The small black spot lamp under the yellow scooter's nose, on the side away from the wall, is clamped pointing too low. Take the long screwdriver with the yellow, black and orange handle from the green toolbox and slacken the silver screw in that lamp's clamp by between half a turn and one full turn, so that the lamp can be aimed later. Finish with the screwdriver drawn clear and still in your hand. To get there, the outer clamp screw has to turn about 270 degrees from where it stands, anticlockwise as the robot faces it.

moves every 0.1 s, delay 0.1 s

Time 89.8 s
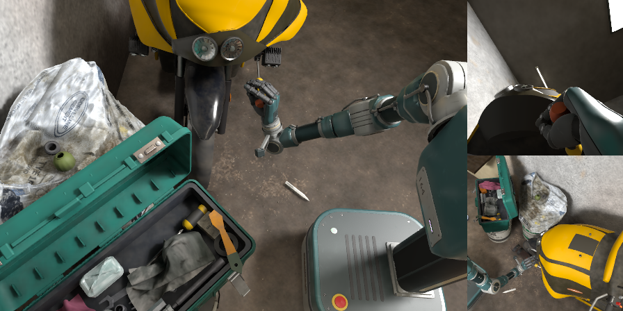C560 R509702429428454552547413489000t514546621i522548625m505549625r487547622l473552609e593694395

Rl500499500
R501498504
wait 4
R500498506
Ri496478489
hold
R500500507501499495500
R499501507502499487500
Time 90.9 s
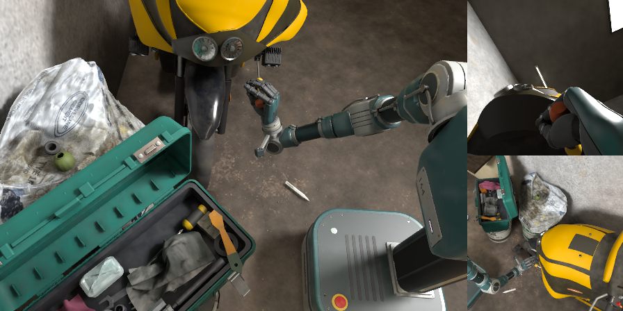C560 R509702429428455552547412489000t514546621i522549625m506549625r487547622l474552609e593694395

R498502507502499481500t505526485i496479489
R498502507502499479500
R498503507502499479500
R498503507502499479500
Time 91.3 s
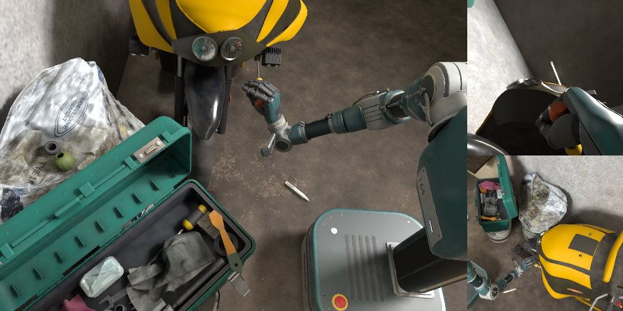C560 R508704429420471552527404489000t514546621i522548625m506549625r487547622l474552609e603692400

R499504506502499479500t505526486
R499504506501498479500
R500502506501498483500
R500500506
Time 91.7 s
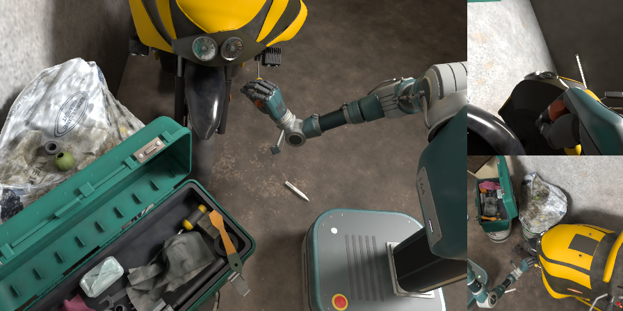C560 R507707429415494552499401488000t514546621i522548625m506549625r487547622l474552609e614686406

hold
hold
R500499506501499500500
R500497505501499506500
